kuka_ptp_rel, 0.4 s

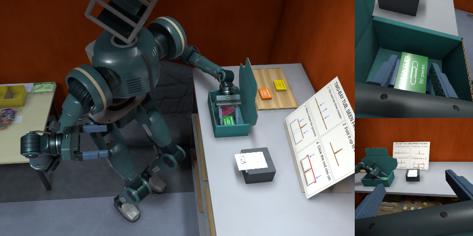R joints -11 40 70 131 -53 85 -35, 280 -339 1154, 63 77 -11, 78 -60 18, 110. L joints -18 39 7 125 -112 56 -33, 400 230 839, 57 -58 -59, -71 -70 0, 60. Torso joints 363. Base. Camera 873 -684 1972, -44 51 -74, 76 65 0

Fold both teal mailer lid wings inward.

R: PTP_REL {A1 -0.13, A2 -0.38, A3 -0.11, A4 0.05, A5 -0.13, A6 0.11, A7 -0.34}
L: PTP_REL {A1 -0.05, A2 -0.22, A3 -0.14, A4 -0.28, A5 -0.07, A6 -0.14, A7 -0.36}
SET_torso({t1 32.9})
